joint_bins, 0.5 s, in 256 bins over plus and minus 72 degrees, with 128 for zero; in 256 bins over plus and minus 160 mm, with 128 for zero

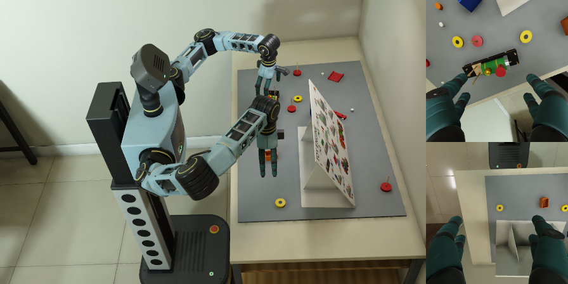R joints 136 35 -114 100 -54 90 147, 433 -130 1075, 0 0 -100, 0 100 0, 112, tips 19 -66 131, 19 66 131, -19 66 131, -19 -66 131. L joints 87 70 -74 105 -91 108 -84, 442 357 969, -4 10 -99, -49 -87 -7, 96, tips 19 56 131, 19 -56 131, -19 -56 131, -19 56 131. Torso joints 630. Base. Camera 450 -1116 2213, -13 68 -72, 99 6 -13

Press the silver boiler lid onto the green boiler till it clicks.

128 128 128 128 128 128 128 255 128 128 128 128 128 128 128 128 128 128 128 128 114 134 123 132 119 107 149 221 128 128 128 128 128 128 128 128 128 128 128 128 128 128 128 128
